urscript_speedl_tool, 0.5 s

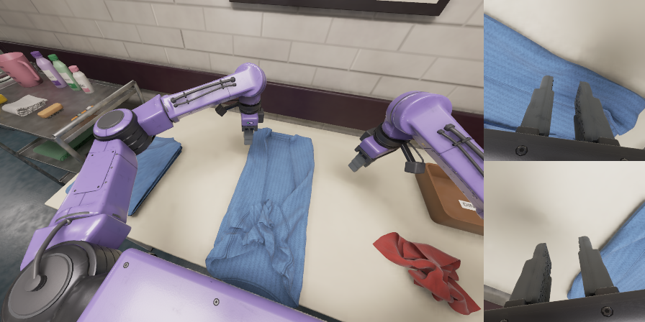R 361 418 324, 4 99 14, -92 9 -38, 32. L 22 433 454, 0 100 0, -5 0 100, 26. Base. Head 17 52. Camera 558, 0 78 63, 100 0 0

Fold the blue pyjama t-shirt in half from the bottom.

speedl(in_tool([0.000, 0.000, 0.000, 0.00, 0.00, 0.00]), a=5) # right
rq_move(167) # right
speedl(in_tool([0.000, 0.000, 0.000, 0.00, 0.00, 0.00]), a=5) # left
rq_move(184) # left
set_base([0.167, 0.000, -0.009])
set_head([0.00, 0.00])
